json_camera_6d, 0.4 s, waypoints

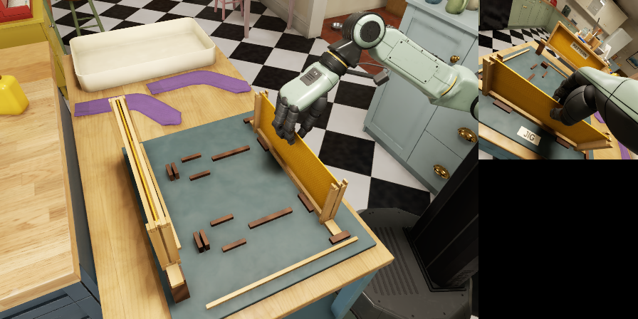R 133 -60 767, -10 72 68, -89 24 -39, 14, tips 20 40 149, 30 72 150, 8 73 150, -14 48 79. Base. Camera 658, 1 -69 -73
{"arm": {"position": [0.133, -0.060, 0.767], "rotation": [0.446, 0.647, -0.618, -0.889, 0.243, -0.388], "gripper": 0.014, "thumb": [0.020, 0.040, 0.149], "index": [0.030, 0.072, 0.150], "middle": [0.008, 0.073, 0.150], "ring": [-0.014, 0.048, 0.079]}, "base": [0.000, 0.000, 0.000]}

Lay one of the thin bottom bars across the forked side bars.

{"arm": {"position": [0.134, -0.092, 0.734], "rotation": [0.446, 0.648, -0.618, -0.889, 0.243, -0.388], "gripper": 0.014, "thumb": [0.020, 0.039, 0.148], "index": [0.030, 0.073, 0.150], "middle": [0.008, 0.073, 0.150], "ring": [-0.014, 0.048, 0.079]}, "base": [0.000, 0.000, 0.000]}
